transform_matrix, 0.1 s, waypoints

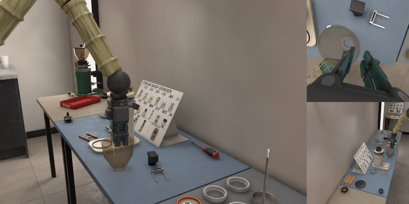R 447 -682 164, 3 5 -100, -53 -85 -6, 26. Base. Camera -242 -1423 594, 74 62 -27, 64 -77 -1
matrix: 0.850 -0.526 0.032 0.447 -0.527 -0.848 0.052 -0.682 0.000 -0.061 -0.998 0.164; gripper: 0.026
base: 0.000 0.000 0.000

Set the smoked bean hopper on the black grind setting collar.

matrix: 0.851 -0.525 0.032 0.447 -0.526 -0.849 0.050 -0.682 0.001 -0.059 -0.998 0.150
